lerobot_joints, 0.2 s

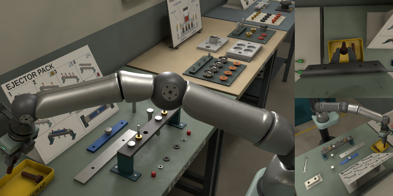R joints -20 63 29 42 -43 59 41, 753 359 122, 43 3 -90, 8 -100 0, 25. Torso joints 516. Camera 10 841 795, 44 -74 -50, -86 -52 1
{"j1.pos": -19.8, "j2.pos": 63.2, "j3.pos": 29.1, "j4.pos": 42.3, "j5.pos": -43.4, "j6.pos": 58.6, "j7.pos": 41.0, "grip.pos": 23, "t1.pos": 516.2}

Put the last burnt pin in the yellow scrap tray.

{"j1.pos": -19.8, "j2.pos": 63.6, "j3.pos": 28.7, "j4.pos": 43.2, "j5.pos": -43.6, "j6.pos": 57.3, "j7.pos": 41.6, "grip.pos": 0, "t1.pos": 516.2}
